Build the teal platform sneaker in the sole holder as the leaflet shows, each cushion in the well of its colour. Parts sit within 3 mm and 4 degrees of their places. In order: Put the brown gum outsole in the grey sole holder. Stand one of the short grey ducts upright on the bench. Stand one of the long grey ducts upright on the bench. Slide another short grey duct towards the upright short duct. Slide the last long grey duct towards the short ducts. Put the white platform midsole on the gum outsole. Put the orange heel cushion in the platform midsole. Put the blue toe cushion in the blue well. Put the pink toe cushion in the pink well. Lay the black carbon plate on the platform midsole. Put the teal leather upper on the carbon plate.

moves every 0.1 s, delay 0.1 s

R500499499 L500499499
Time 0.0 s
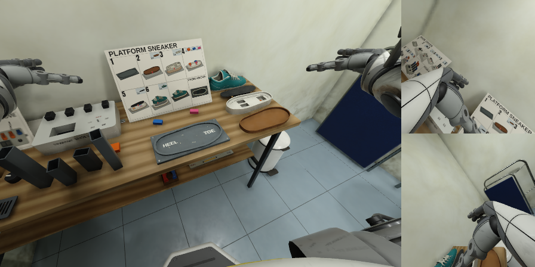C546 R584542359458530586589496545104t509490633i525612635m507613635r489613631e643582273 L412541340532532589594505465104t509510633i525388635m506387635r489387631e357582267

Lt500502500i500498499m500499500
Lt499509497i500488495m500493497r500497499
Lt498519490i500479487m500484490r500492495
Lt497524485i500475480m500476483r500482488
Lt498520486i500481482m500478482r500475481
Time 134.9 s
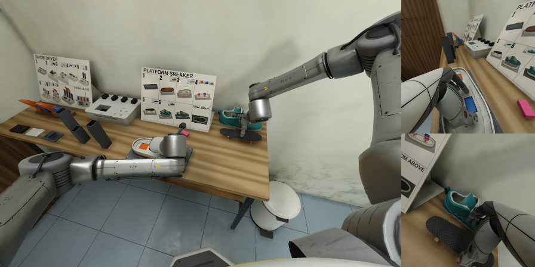C546 R551642394491600502521500598077t511504634i525598635m507598635r489598631e596526335 L457645366512588546597499476034t513484634i516416635m507452573r489455565e397594301

L500490499i500501500m500501506r500501505
L499483495t500499500r500501504
L496479487t500496500r500501502e493492501
L494479480t501495500e489493498
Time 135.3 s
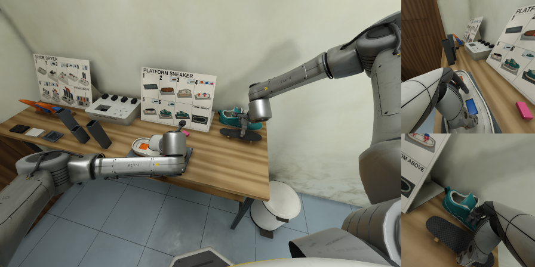C546 R550643394491600502521500598077t511504634i525598635m507598635r489598631e596526335 L457640364512588546597500475036t513487634i516416635m507453579r489456571e396593301

L493480476e488496495
L494483476e489491498
L495488481m500500501e491483503
L496493488e494482505
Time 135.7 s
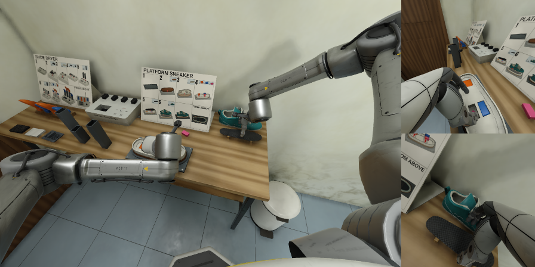C546 R551642394491600502521500598077t511504634i525598635m507598635r489598631e596526335 L454632355512588546597499475032t513483634i516416635m507453580r489457571e391589300

L497496494e497489503
Le500496502
hold
hold
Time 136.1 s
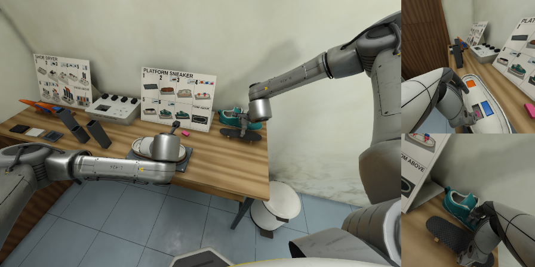C546 R551642394491600502521500598077t511504634i525598635m507598635r489598631e596526335 L453631353512588546597500475031t513482634i516416635m507453580r489457571e390584301

hold
L500491499e499489504
L500481500e498478508
L499477500500501500500e496476507
L498485500
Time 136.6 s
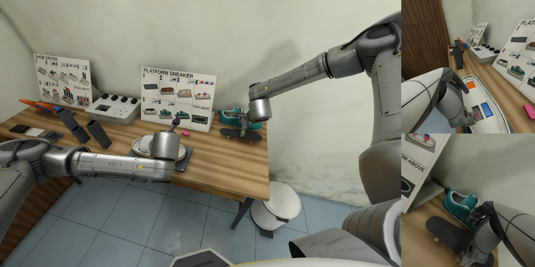C546 R551642394491600502521500598077t511504634i525598635m507598635r489598631e596526335 L454627354512588546597500475031t513482634i516416635m507453580r489457571e389580303

hold
hold
hold
hold
Ri500501500m500499500
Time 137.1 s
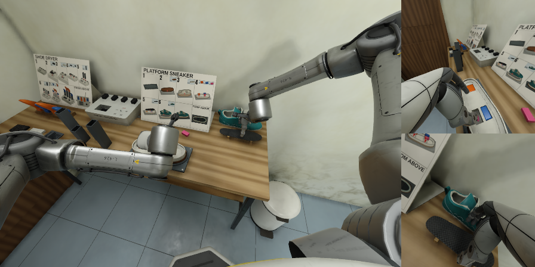C546 R551642394491600502521500598077t511504634i525598635m507598635r489598631e596526335 L453624354512588545597500475031t513482634i516416635m507453580r489457571e389577304

Rt500497500i498504501m499485496r500493500
Rt499491500i495510500m498463480r499467489
Rt498488499i493512499m499456460r500448464
Rt498489499i493509498m501467452r500457446
Ri498506499r502479457
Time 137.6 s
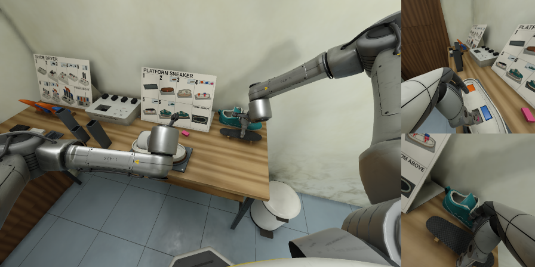C546 R551642394491600502521500598072t510496634i520607636m505561614r487563618e596526335 L453624354512588545597500475031t513482634i516416635m507453580r489457571e389577304

Ri498503499
Rm501499496r501499493
Rr500501495
Ri499502499m500500499
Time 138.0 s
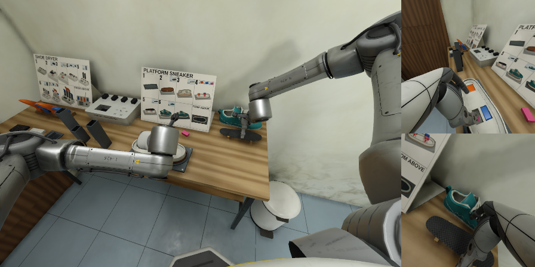C546 R551642394491600502521500598073t509490633i516612634m507547581r489542574e596526335 L453624354512588545597500475031t513482634i516416635m507453580r489457571e389577304

hold
hold
R498498499t500502500i500499500 L498499499
R492495499500497499500t501506501i501492502 L489498500500503500500
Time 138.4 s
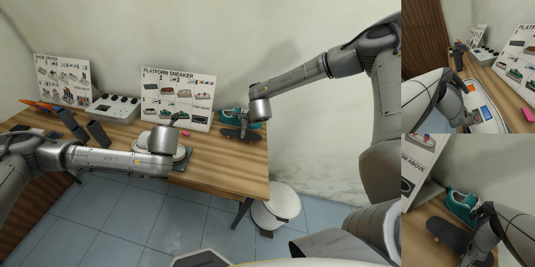C546 R551642394491600502521500598073t509490633i516612634m507547580r489543571e596526335 L453624354512588545597500475031t513482634i516416635m507453580r489457571e389577304

R483491499500493498500t502509501i501488502 L478497502500506501500
R472487499500489496500t501510500i500487501 L463495502500509503500e464479480
R464484500500486495500t502510500i500489500e484497507 L453493500500512504500e456474471
R459485501500483495500t502510500i500490500e482498508 L448490496501514504500e451472461
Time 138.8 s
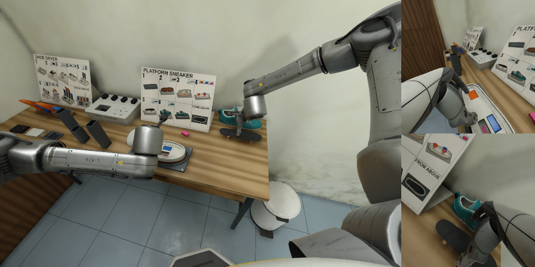C546 R542639394495600501509500600056t510501634i516598636m507547580r489543571e592524336 L442622355514589544594503465031t513482634i516416635m507453580r489457571e379572299

R458487501500482495500t502510500i500490500 L447489492501515504500e451471453
R458489501500483495500t501505500i500496500 L448487488501516504500e453470446
R458491500501483495500t501504500i500497500 L448486484502516504500e457472439
R458494500501482495500t501504500 L450486478502516504500e462471434
